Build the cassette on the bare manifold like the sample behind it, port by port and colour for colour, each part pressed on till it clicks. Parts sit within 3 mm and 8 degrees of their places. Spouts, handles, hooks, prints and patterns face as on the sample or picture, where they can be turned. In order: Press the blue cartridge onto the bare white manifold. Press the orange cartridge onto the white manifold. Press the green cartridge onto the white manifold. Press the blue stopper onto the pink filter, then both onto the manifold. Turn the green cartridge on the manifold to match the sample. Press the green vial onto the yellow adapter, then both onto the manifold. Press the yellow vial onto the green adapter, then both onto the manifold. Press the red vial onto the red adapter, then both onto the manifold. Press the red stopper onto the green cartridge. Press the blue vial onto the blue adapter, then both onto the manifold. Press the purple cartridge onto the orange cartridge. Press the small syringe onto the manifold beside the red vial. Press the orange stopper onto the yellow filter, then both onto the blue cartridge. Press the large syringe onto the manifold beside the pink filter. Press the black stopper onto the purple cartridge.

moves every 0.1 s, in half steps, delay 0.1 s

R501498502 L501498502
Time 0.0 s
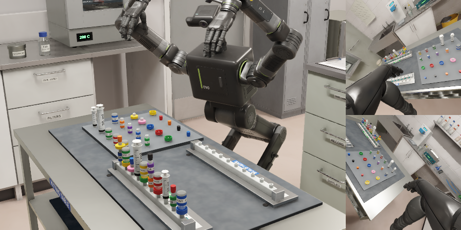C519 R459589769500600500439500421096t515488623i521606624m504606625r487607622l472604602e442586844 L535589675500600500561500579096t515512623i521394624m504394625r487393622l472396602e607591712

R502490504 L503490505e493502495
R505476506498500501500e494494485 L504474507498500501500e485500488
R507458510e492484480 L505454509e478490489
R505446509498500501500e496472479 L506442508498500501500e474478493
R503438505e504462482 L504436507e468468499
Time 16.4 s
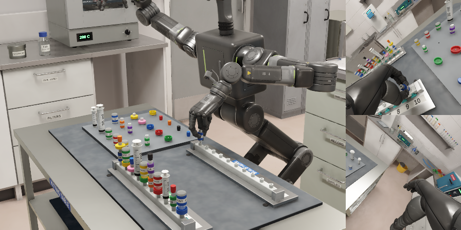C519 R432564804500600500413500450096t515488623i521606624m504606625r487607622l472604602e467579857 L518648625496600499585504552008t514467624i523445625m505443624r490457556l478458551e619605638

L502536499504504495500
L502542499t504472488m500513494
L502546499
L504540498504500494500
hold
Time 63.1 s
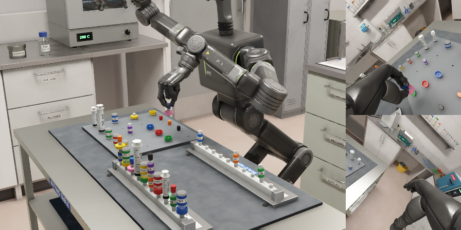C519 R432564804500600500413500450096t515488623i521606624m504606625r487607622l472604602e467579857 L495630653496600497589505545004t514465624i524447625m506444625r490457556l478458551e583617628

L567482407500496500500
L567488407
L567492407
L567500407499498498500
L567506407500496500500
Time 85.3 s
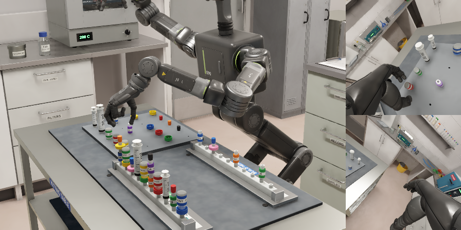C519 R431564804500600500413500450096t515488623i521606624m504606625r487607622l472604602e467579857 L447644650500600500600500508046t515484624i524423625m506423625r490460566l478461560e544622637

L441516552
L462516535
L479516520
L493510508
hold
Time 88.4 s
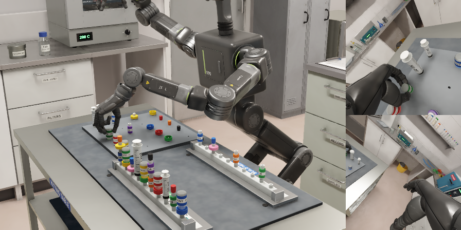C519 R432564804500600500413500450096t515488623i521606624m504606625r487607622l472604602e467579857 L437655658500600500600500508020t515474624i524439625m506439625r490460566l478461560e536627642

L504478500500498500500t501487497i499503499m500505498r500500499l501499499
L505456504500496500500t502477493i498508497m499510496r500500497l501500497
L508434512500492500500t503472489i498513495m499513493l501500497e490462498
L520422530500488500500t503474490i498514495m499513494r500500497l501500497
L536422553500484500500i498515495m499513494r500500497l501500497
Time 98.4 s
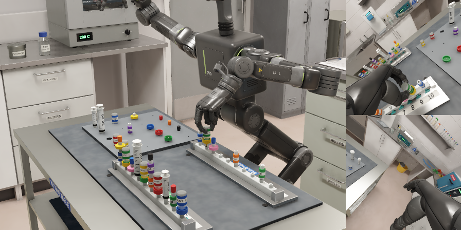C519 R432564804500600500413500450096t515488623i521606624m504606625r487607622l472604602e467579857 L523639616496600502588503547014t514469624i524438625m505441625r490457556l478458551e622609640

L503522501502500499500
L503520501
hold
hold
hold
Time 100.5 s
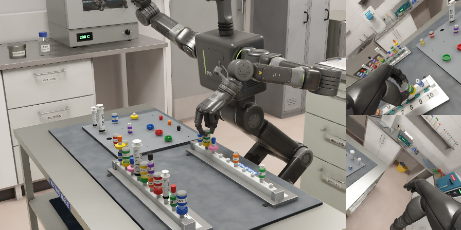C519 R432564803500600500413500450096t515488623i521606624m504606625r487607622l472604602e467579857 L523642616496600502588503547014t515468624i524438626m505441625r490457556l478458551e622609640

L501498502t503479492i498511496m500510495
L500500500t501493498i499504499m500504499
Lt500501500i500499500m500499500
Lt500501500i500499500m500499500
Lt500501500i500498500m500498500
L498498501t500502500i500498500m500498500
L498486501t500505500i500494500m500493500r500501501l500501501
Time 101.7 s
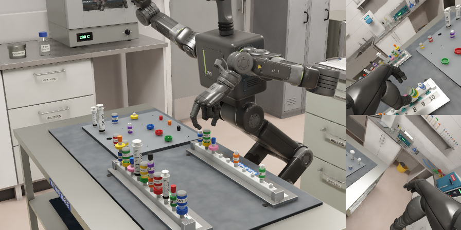C519 R432564804500600500413500450096t515488623i521606624m504606625r487607622l472604602e467579857 L520632616495600501592504539045t515483625i524423626m506424625r490460562l479460555e616608637

L403488521499538498500r500500502e408488461
L398498521497538499500r500500502l500500502e405484468
L398510521497538499500
L400514520497538499500
L403520521500538500500l500499501
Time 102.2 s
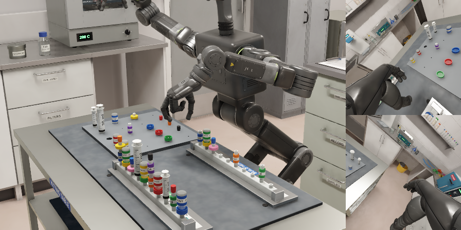C519 R432564804500600500413500450096t515488623i521606624m504606625r487607622l472604602e467579857 L495631621498600502600502506046t515484625i524423626m506423625r490460566l479462559e592606629

L403522521498540501500
L404526520498538501500
L404530520497538499500
L407534521497538499500
L415536519497536499500
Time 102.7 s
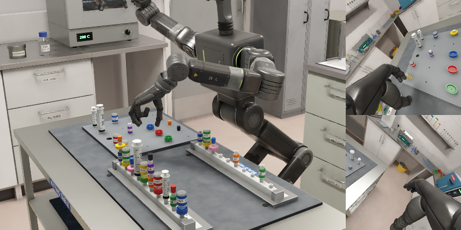C519 R432564803500600500413500450096t515488623i521606624m504606625r487607622l472604602e467579857 L472637625499600501597501475046t515484625i524423626m506423625r490460566l479461560e569607628

L429536516498532501500e411508523
L446534512498526501500
L467528506498518501500
L486520503
L497510499
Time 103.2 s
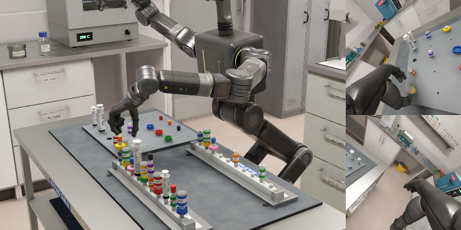C519 R431564804500600500413500450096t515488623i521606624m504606625r487607622l472604602e467579857 L455647629500600500587500450046t515484625i524423626m506423625r490460566l479461560e548610634

hold
hold
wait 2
L503498501
L504498500500502500500
hold
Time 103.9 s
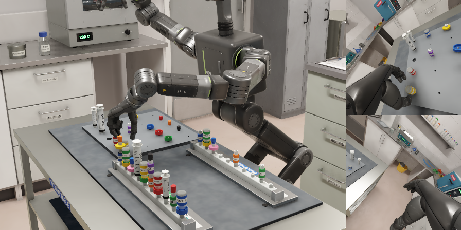C519 R432564804500600500413500450096t515488623i521606624m504606625r487607622l472604602e467579857 L455648629500600500586500450046t515484625i524423626m506423625r490460566l479461560e548611634

hold
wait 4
L502506499t500494500i500507500m500505500
L500516500
L499526498t500495500i500507500m500505500
L500528500t500495500i500507500m500505500
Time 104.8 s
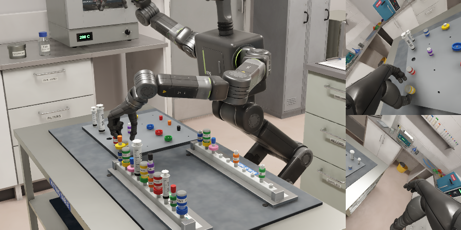C519 R432564804500600500413500450096t515488623i521606624m504606625r487607622l472604602e467579857 L455651629500600500586500449036t515479625i524429626m506427625r490460566l479461560e547612634

L502522499t500495500i500507500m500505500
L504512500t500495500i500508500m500505500
Lt500495500i500508500m500505500
L503500501t500494500i500508500m500505500
Lt500497500i500503499m500505500
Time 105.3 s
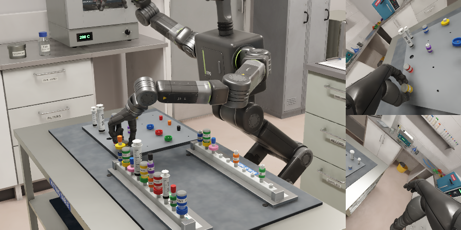C519 R432564804500600500413500450096t515488623i521606624m504606625r487607622l472604602e467579857 L455655629500600500586500449020t515472625i524439627m506435626r490460566l479461560e548614634

Lt500500499m500505500
Lm500503500
L502492499t501486497i499509498m500504498r500500499l500500499
L502480499t502477494i498512497m500506497r500500497l500500497
L505466502501496502500t502475493i498513496m499508496l501500497
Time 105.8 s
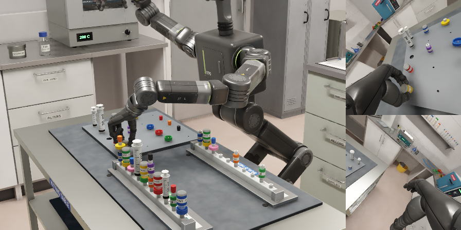C519 R432564804500600500413500450096t515488623i521606624m504606625r487607622l472604602e467579857 L454654629500600500586500449016t515471625i524442626m506439626r490460566l479461559e547613634

L509458504501490502500i497513495m499510495r500500497
L522456511500482500500t503478493r500500497l501499498
L540464522500474500500r500500497l500500498e563478479
L562472533500466500500r500500497l500500498
L576478540501462502500t504475491i497514495m500511495r500500497l500500498
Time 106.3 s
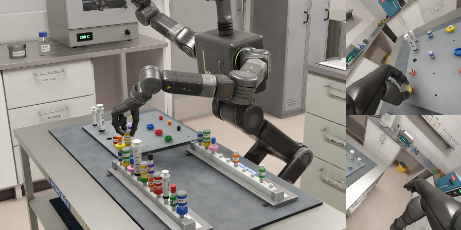C519 R432564804500600500413500450096t515488623i521606624m504606625r487607622l472604602e467579857 L458646631500600500591500460014t514470625i525443626m506439625r490460561l479460555e555610631

L579484545501462502500t504473489i496515494m500512494l500499498
L580488547501462502500t504470488i496516493m500514493r500499497l500499498
L578492548502462499500
L577496546502460499500l500499499
L573502541502464499500t505470488i496515494r499499499l500499499
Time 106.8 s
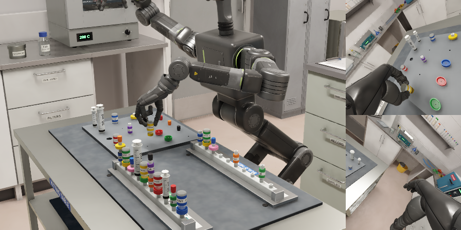C519 R432564804500600500413500450096t515488623i521606624m504606625r487607622l472604602e467579857 L480642643499600500600501496014t514470625i525443626m507438625r491459557l479459552e582607628

L560508534501470502500
L544512525501478502500e534496505
L525516514502488499500m498514493r500498499
L511512508
L504508503501498497500t505478492i496512495m498511495
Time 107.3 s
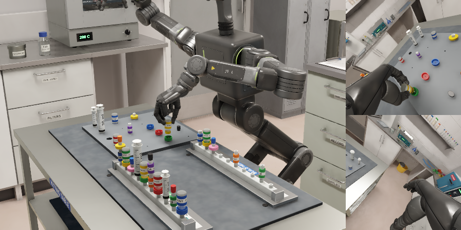C519 R432564804500600500413500450096t515488623i521606624m504606625r487607622l472604602e467579857 L491645650498600500599502516014t514469624i526443626m507438625r490457556l478458551e591607629

Lt505478493i496512496
L500498500
Lm500510496
hold
hold
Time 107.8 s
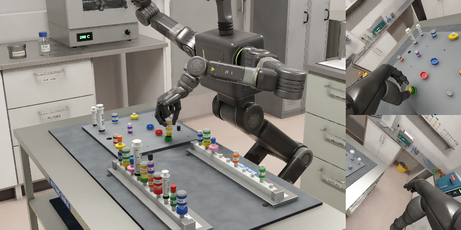C519 R432564804500600500413500450096t515488623i521606624m504606625r487607622l472604602e467579857 L491646650499600500599501517014t516470625i525442627m506439625r490457556l478459551e591607629

hold
L500498500
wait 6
L497502499504500498500
L495506498506500499500t502478493i496513495
L495508498506500499500
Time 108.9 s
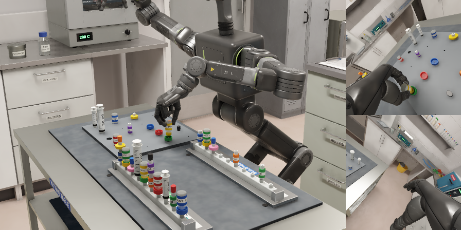C519 R432564804500600500413500450096t515488623i521606624m504606625r487607622l472604602e467579857 L491646650499600502599500517015t516470625i524442627m506439625r490457556l478459551e590607629

L499508498502500499500
L502510499
L503514501
Lt503477492
hold
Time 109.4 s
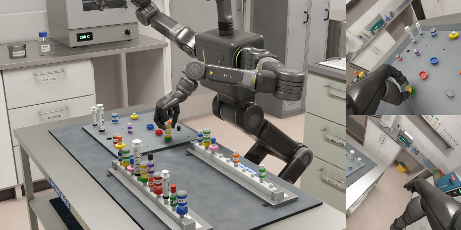C519 R432564804500600500413500450096t515488623i521606624m504606625r487607622l472604602e467579857 L490649650500600503599500517015t515470625i523442626m506439625r490457556l478459551e590608628

L500498500t503476491i498514494m500510495
Lt503475491i498515494m500511495
hold
L502504499m499511495
L504516498501500497500
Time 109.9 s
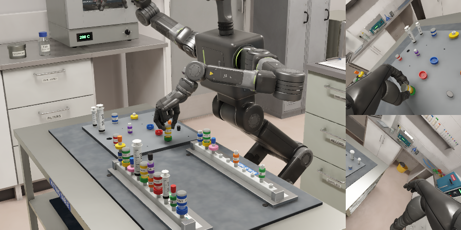C519 R432564804500600500413500450096t515488623i521606624m504606625r487607622l472604602e467579857 L490650650500600503599500517014t515470625i525443626m507439625r490457556l478459551e590608628

L504522498
L504528500502500495500t504472489i496515494m499512494
L505530497t504470488i495516493m499513494
Lt503470488
Lm500512495
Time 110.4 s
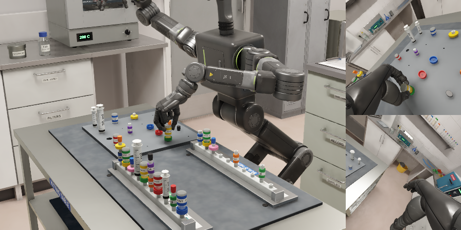C519 R432564804500600500413500450096t515488623i521606624m504606625r487607622l472604602e467579858 L490651650500600503599499517014t514470624i523443626m505439624r490457556l478459551e589609628

hold
hold
L503512496501500497500
L502500499500500500500
L501500497
L502500499
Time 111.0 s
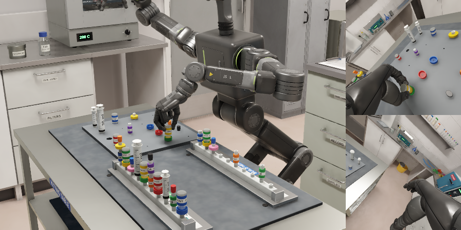C519 R432564804500600500413500450096t515488623i521606624m504606625r487607622l472604602e467579857 L490650650500600503599499517014t514470624i523443626m506439625r490457556l478459551e590609628

hold
hold
hold
L502490499
L501476497
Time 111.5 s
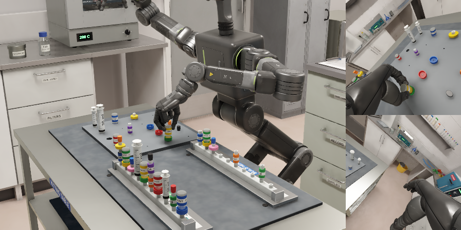C519 R432564804500600500413500450096t515488623i521606624m504606625r487607622l472604602e467579857 L491650650500600503599499517014t514470624i523443626m506439625r490457556l478459551e590609628

L505452493500492500500
L512436485500484500500
L528428468500478500500
L544430446498474501500
L555438432500470500500
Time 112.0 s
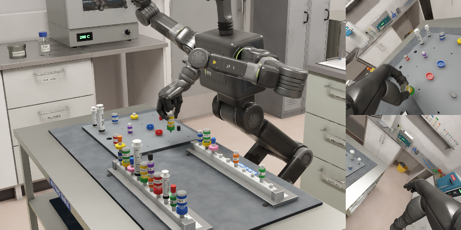C519 R432564804500600500413500450096t515488623i521606624m504606625r487607622l472604602e467579857 L496635643499600503595500531014t514470624i523443626m506439625r490457556l478459551e594605629

L560448424500470500500
L563456421500470500500
L564464418500470500500
L565470417500470500500
L565476417499470498500
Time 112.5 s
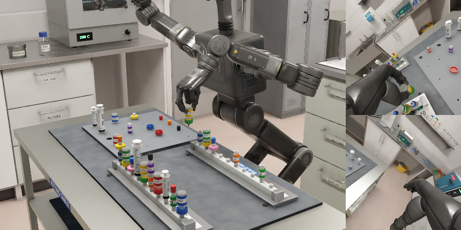C519 R432564804500600500413500450096t515488623i521606624m504606625r487607622l472604602e467579857 L512624623498600503584500555014t514470624i523443626m506439625r490457556l478459551e606606632

L565482415499470498500
L565492415499472498500
L567502416500472500500
L565512417500470500500
L560530424500470500500
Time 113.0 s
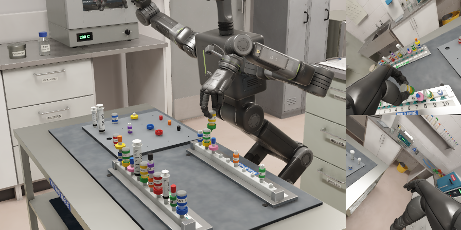C519 R432564804500600500413500450096t515488623i521606624m504606625r487607622l472604602e467579857 L529623601498600503567499575014t514470624i523443626m506439625r490457556l478459551e615607636

L551546433499472498500
L535556455497476499500
L519554475497482499500
L508544489500488500500
L501526497500494500500e505506502
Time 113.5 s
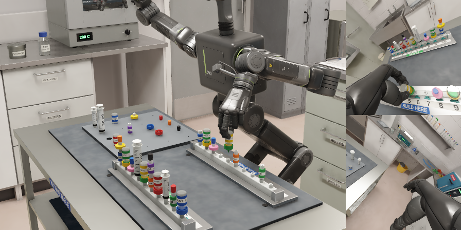C519 R432564803500600500413500450096t515488623i521606624m504606625r487607622l472604602e467579857 L537636591498600502551499586014t514470624i523443626m506439625r490457556l478459551e621609639

L501512502e504506500
L499502503e502504499
L498498501e502500499
Le502500499
hold
